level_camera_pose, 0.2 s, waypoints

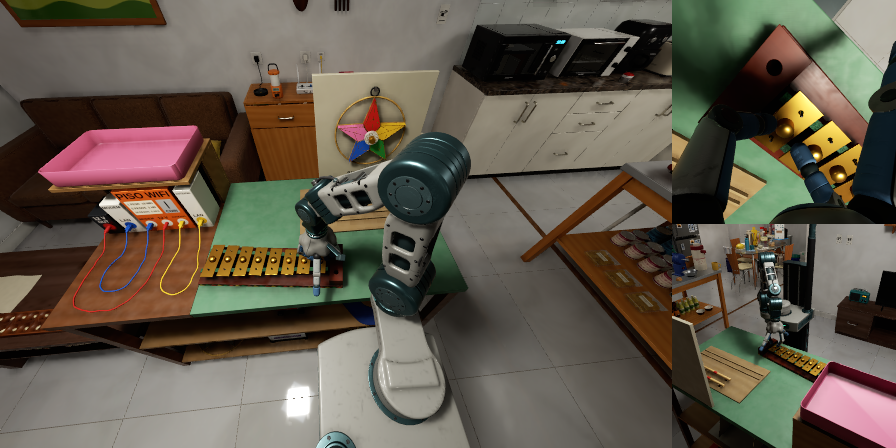R -55 646 395, -2 100 8, -100 -2 2, 28, tips 0 -24 157, 124 0 138, 0 24 157, -124 0 138. Base. Camera 726, 0 77 64, 100 0 0
R486662349498600508400498502028t500500500i500500500m500500500r500500500 B500500500

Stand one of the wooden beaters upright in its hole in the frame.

R486654349498600508400498502029i499500500r499500500
